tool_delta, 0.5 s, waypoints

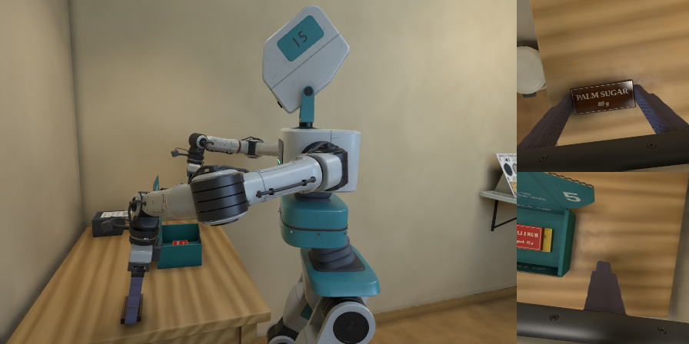R -286 327 1224, -17 98 -4, -24 0 97, 0. L -301 452 695, -16 99 -5, -31 0 95, 100. Base. Camera 468, 0 16 99, 100 -2 0

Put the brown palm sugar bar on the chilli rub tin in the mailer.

R500500500 L485507443500500500498 B500500500
